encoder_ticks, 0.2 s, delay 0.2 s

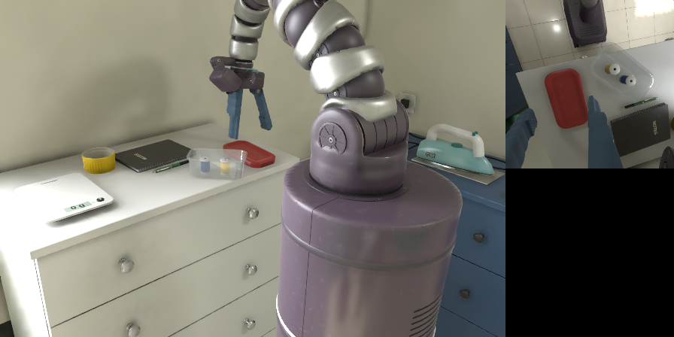R joints 0 19 18 13 -13 24 -24, 602 -206 1037, -1 13 -99, 5 99 13, 111. Torso joints 342. Camera -389 621 1486, 68 -62 -40, -67 -75 2
2048,2266,2254,2191,1897,2320,1780,111,342

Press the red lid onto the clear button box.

2052,2269,2253,2195,1895,2310,1751,111,342
